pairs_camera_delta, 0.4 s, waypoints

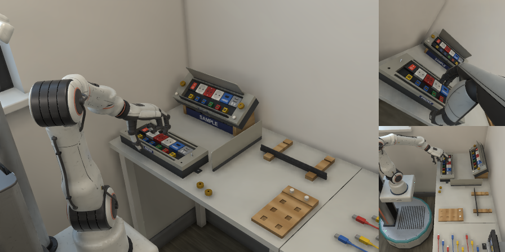R -144 45 1541, 22 80 56, 71 -52 47, 91, tips 21 12 177, 34 123 178, 9 126 178, -14 57 93, -31 55 84. Base. Camera 929, -8 -85 -52

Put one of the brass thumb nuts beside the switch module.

position x=+42 y=+19 z=-39 rotation rx=-0.2 ry=-7.8 rz=-1.8 grip=-33 thumb thumb_x=+0 thumb_y=+16 thumb_z=+0 index index_x=+0 index_y=-19 index_z=+0 middle middle_x=+0 middle_y=-20 middle_z=+0 ring ring_x=+0 ring_y=+0 ring_z=+0 little little_x=+1 little_y=+0 little_z=+0 | base forward=+0 left=+0 turn_left=+0.0
